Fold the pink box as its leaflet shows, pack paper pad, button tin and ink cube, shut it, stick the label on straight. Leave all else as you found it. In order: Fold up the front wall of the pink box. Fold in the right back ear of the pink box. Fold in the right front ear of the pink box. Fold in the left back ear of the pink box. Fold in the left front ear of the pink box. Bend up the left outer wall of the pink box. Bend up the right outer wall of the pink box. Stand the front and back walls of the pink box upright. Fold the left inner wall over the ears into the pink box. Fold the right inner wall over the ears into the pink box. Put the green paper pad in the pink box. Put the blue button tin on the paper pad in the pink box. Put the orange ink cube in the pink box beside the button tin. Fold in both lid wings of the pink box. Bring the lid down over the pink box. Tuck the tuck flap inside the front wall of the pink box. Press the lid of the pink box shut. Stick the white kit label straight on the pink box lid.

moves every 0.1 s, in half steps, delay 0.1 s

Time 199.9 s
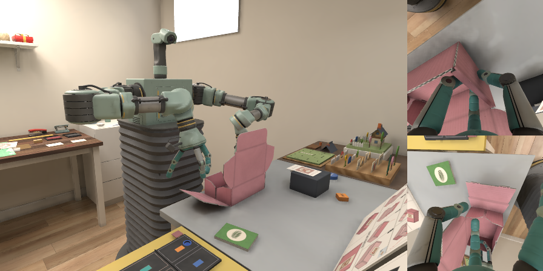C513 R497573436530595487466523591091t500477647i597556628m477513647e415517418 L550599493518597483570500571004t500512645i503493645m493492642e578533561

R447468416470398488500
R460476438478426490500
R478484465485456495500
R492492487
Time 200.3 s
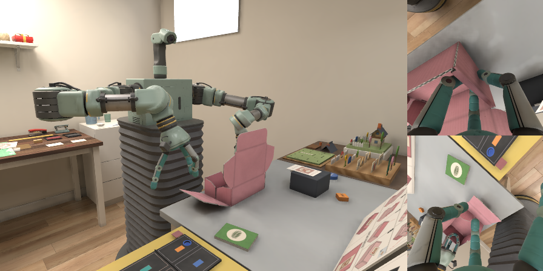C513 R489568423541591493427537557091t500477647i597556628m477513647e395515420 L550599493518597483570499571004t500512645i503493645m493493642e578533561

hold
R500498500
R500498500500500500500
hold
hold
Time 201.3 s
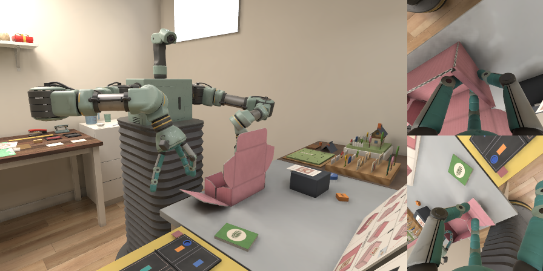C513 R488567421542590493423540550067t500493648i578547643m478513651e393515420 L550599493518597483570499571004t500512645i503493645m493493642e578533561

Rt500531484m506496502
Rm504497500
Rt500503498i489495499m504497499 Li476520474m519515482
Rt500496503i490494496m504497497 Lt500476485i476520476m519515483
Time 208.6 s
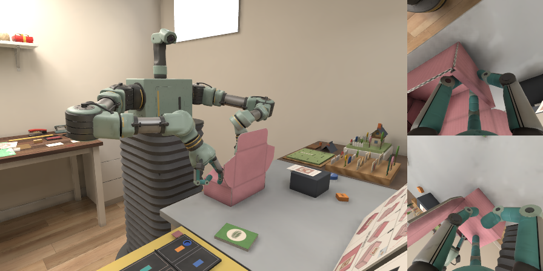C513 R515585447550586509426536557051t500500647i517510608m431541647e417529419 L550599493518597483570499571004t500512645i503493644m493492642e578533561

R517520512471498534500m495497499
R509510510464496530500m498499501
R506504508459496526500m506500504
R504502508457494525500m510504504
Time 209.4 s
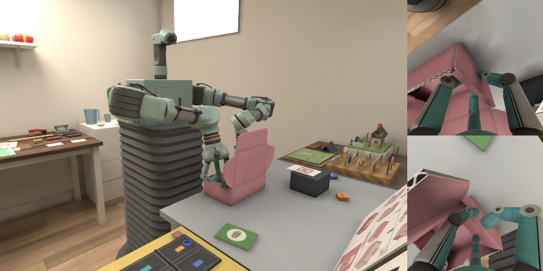C513 R517589449522595477414530541051t500501646i517510608m432542648e446515425 L550599493518597483570500571004t500512645i503493644m493492642e578533561

R497502501492496506500m499507496
Rm494503496
R497502501m491498495
hold
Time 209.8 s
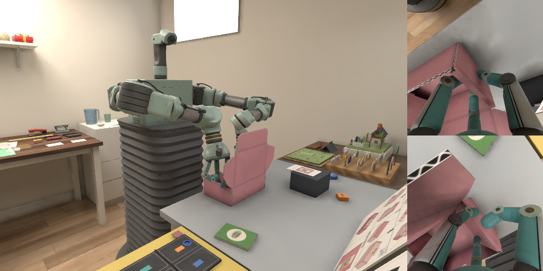C513 R517589449519594472412529538053t500501646i517510608m430546645e451512427 L550599493518597483570500571004t500512645i503493644m493492642e578533561

Rm500492503
Rm503492505
Rm504494505
R500500500493496502500m508497505
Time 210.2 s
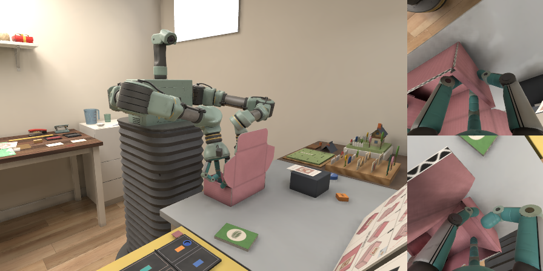C513 R517589449519594472412529537054t500500646i517510608m425539646e451512427 L550599493518597483570500571004t500512645i503493644m493492642e578533561

R501500503481490506500m513500505
R503500503469482510500m514504503
R502500505459478513500
R502500505459474515500m497504497
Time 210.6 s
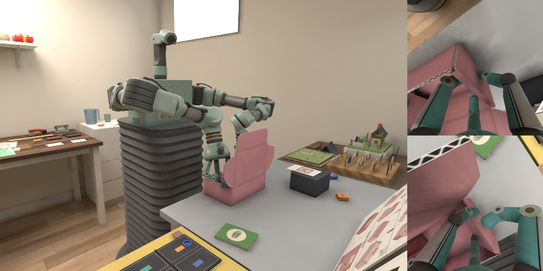C513 R518589449517592464409529530051t500501646i517510608m431540648e454510429 L550599493518597483570500571004t500512645i503493644m493492642e578533561

R502500505459470520500m494503495
R502500505465466522500m494503495
R502502505469462523500m495504496
R501504504475456523500m500508498
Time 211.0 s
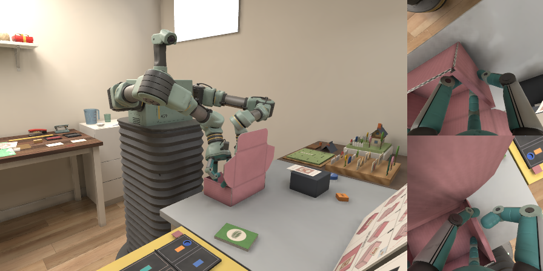C513 R518588449516584448403524510055t500502645i517510608m424537644e464505436 L550599493518597483570500571004t500512645i503493644m493492642e578533561

R497506503482452521500m507511502
R494510500487456519500
R491512497491468514500
Rm510509504
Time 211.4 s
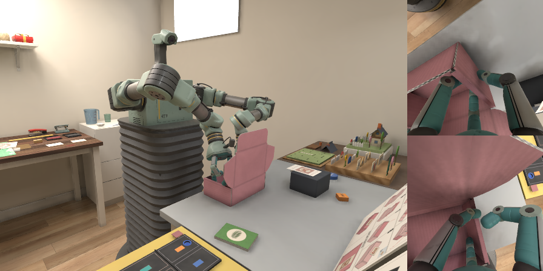C513 R520587450520581445402516488057t500505643i517510608m420528644e468501439 L550599493518597483570500571004t500511645i503492644m493492642e578533561

Rm511508504
R487512494495490507500m512508505
Rm513507504
hold
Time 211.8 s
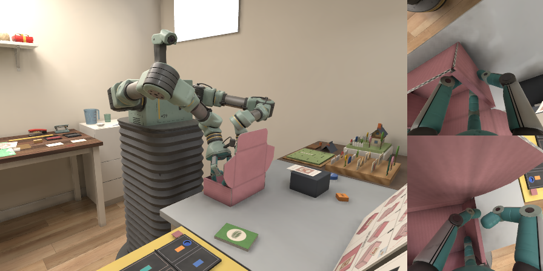C513 R520587450521581446402514483056t500504644i517510608m419524645e468500439 L550599493518597483570500571004t500511645i503492644m493492642e578533561

Rm511509503
hold
R491512495494494506500
R492508497491488507500
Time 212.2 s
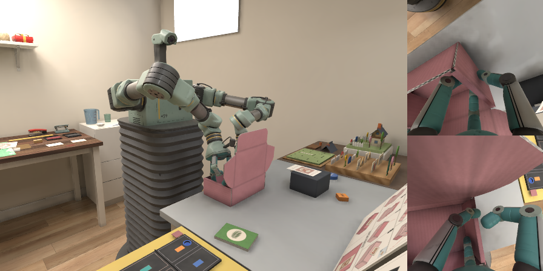C513 R520587450522581445403514482056t500504644i517510608m419523644e468500439 L550599493518597483570500571004t500511645i503492644m493492642e578533561

R494504500489480509500
R494500500488472511500
R494500500488470511500m505512502
R492500497490478509500m502514500
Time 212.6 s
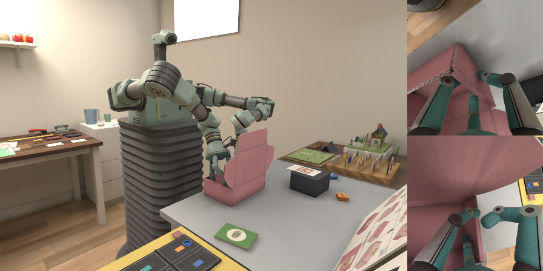C513 R520587451525579444404510472051t500501646i517510608m422518646e469498441 L549599493517597482570500571004t500511644i503492644m493491642e577533561

R491500495m496518498
Rm493520495
Rm491522494
Rm491521494
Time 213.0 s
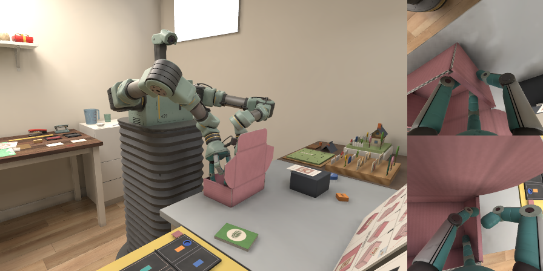C513 R521587451526578444406509468052t500500646i517510608m420519645e469498441 L549599493517597482570500571005t500510644i503491644m493491642e577533561

Rm491521493
Rm491521493
hold
hold
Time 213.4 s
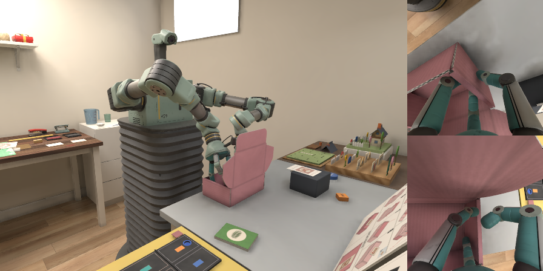C513 R521586451527578444406509468054t500500646i517510608m417521643e469498441 L549599493517597482571501571005t500510644i503491645m493491642e577533561

R487500494497496508500m493520495
R488498492499498510500m494519495
R488494492m495518496 Lm520517483
R488494492499498510500m499516497
Rm502514499
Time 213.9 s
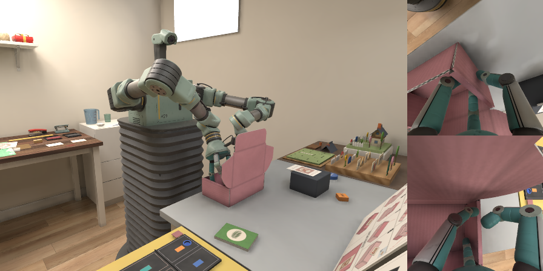C513 R520586451525579444405509469056t500500646i517510608m414523642e469497441 L549599493517597482571501571005t500510644i503491645m493490642e577533561

Rm506511501
R492500493498496506500
hold
hold
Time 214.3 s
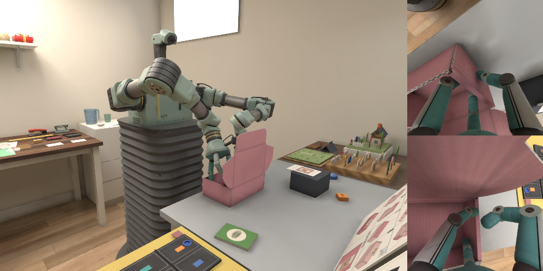C513 R520585451524579444405507470055t500500646i517510608m416523642e469497441 L549599492517597482571501571005t500510644i503491645m493490642e577533561

Rm504513500
Rm504512500
Rm504512500
R493500495497504501500m504512500
R494500498497518497500m504512500
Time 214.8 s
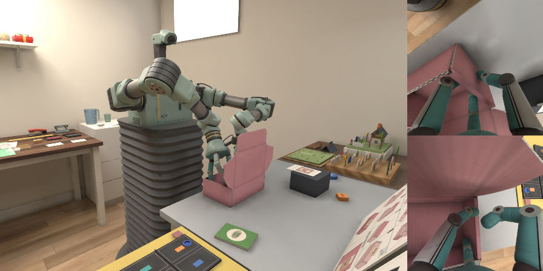C513 R520585450523580444405507470054t500500646i517510608m417522641e469496441 L549599492517597482571501571005t500510644i503491645m493490642e577533561

R496500499496530492500m505512501
R497500501496540488500m504511500
R499500502494544485500m504509500
R499500502494546485500m503506500
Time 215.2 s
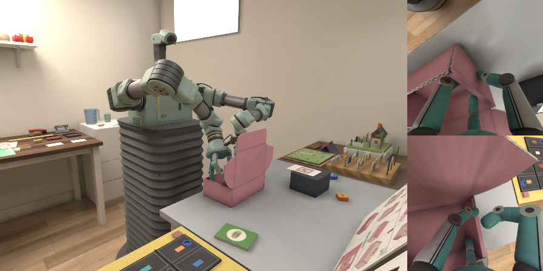C513 R519585450518578440402511486054t500500646i517510608m420531642e471497443 L549599493517597482570500571005t500510644i503491645m493491642e577533561

R502498501494546485500m503505499
R500498500495548483500m503506499
R499500497495548483500m503506499
R496500494493548483500m503506499
